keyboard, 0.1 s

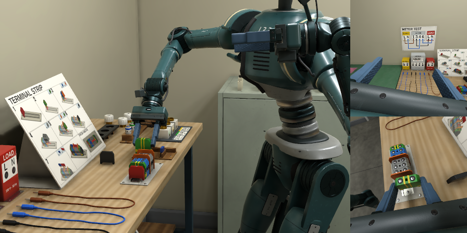R -106 525 1776, -17 72 -67, -97 1 25, 49. L 128 145 1195, -99 7 13, 14 26 96, 110. Base. Camera 602, 0 24 97, 100 2 0

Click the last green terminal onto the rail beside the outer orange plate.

R> d1 f9 s5 x10
